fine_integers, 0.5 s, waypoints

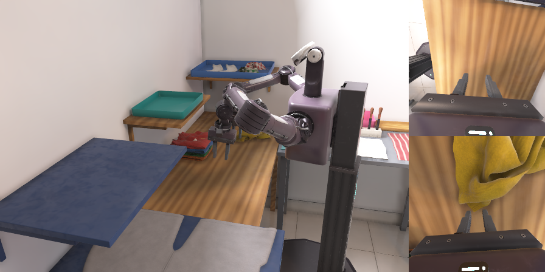R 517 -290 823, 0 -1 -100, -99 -12 0, 26. L 361 267 972, 8 1 -100, 98 18 8, 40. Base. Camera -209 1468 1624, 44 -81 -39, -89 -46 -3
51694,-29033,82342,23481,-20804,89,2600,36146,26679,97197,19740,23707,945,4000,0,0,0

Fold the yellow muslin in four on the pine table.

51694,-29033,82142,22799,-21589,17,2600,36114,26782,97165,19740,23705,942,4000,-49,7,0
